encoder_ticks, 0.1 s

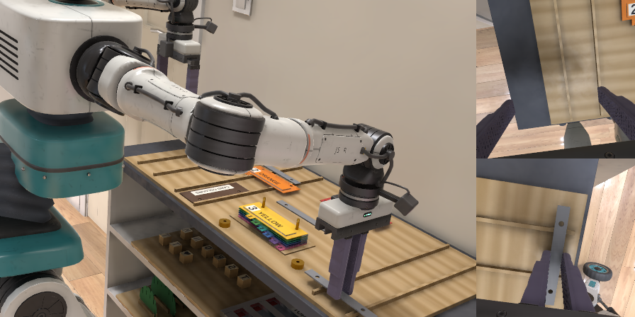R joints 64 97 -75 105 91 -79 -83, 329 -530 838, 0 1 -100, -100 -1 0, 17. L joints 101 45 -90 113 -80 94 -112, 410 179 953, 0 0 -100, 0 -100 0, 128. Torso joints 317. Base. Camera -401 -1131 1399, 58 73 -35, 80 -58 11
2773,3156,1199,3239,3081,1154,1106,17,3199,2565,1023,3329,1140,3120,770,128,317,0,0,2048

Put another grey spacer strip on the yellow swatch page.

2798,3138,1249,3282,3085,1080,1168,9,3198,2565,1023,3328,1140,3120,769,128,317,0,0,2048
